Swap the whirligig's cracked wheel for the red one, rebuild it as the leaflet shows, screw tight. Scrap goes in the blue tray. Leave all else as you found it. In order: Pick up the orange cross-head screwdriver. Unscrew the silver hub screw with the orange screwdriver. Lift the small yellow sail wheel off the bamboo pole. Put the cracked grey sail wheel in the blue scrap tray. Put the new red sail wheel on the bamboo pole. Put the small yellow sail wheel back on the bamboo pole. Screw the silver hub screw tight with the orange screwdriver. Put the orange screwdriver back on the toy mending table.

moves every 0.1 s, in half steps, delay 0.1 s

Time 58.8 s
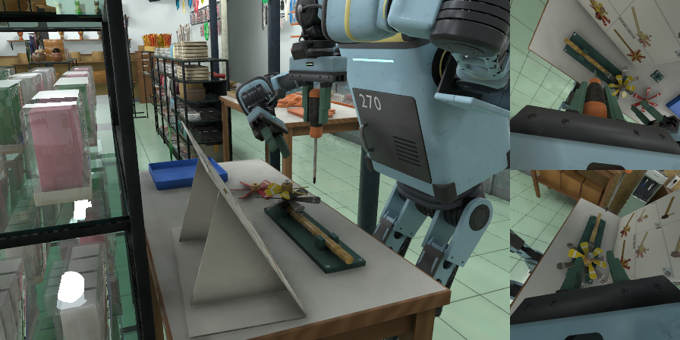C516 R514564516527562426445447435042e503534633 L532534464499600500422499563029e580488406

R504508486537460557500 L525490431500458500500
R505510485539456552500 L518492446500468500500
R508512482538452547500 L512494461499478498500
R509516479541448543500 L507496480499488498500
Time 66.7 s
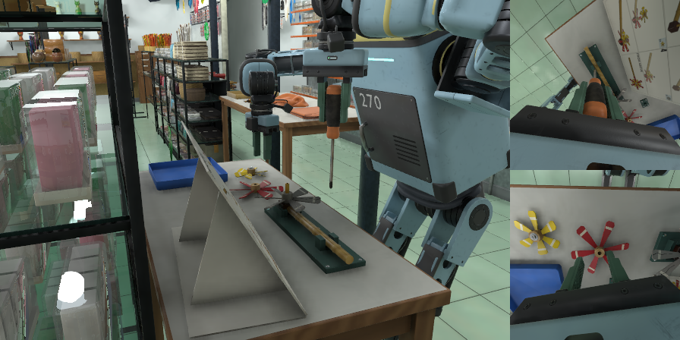C516 R504579556500600501557500418042e499514632 L536532451501600500408500539029e591489400

R526496400498492501500e459506397
R526496400497492499500e468506396
R527498402499492498500e477506396
R527498402500494500500
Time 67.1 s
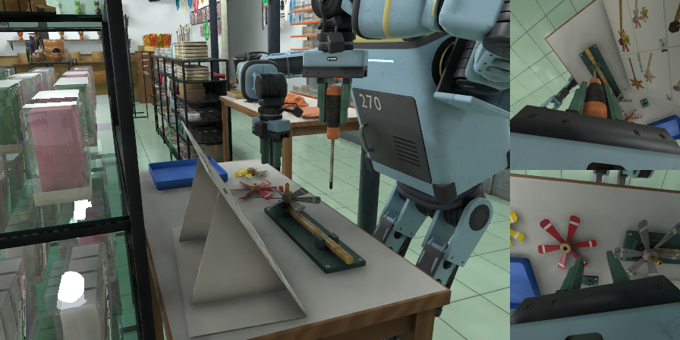C516 R509578534500600500562500422042e491516608 L536532451500600500408500539029e591489400

R527498402498494501500
R525498407497492499500
R523498415500492500500
R518498435500494500500
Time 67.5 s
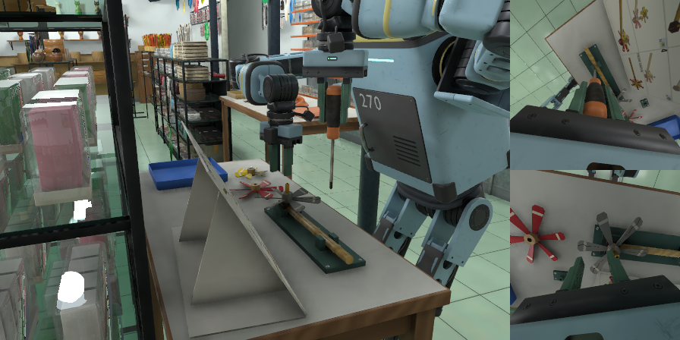C516 R515578513500600501566500425042e491517586 L536532451501600500408500539029e591489400

R513498454
R506500478
R501500495
hold
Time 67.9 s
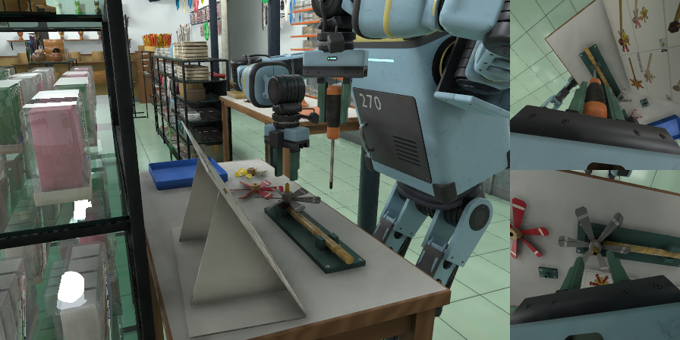C516 R516578507500600500567500426042e492517579 L536532451500600500408500539029e591489400

hold
R500516500500498500500
R500534500
R500544500
